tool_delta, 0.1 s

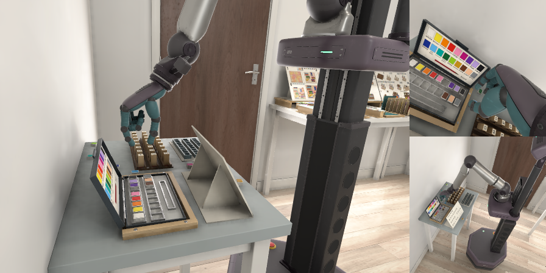R -141 187 586, 6 100 -2, -95 5 -32, 15, tips 15 26 124, 15 68 125, 6 43 74, -10 40 66, -21 39 59. Base. Camera 300, 2 28 96, 100 -5 0

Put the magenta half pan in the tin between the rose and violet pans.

R459449536497503500501t500500500i500500500m500500500r500500500l500500500 B500500500
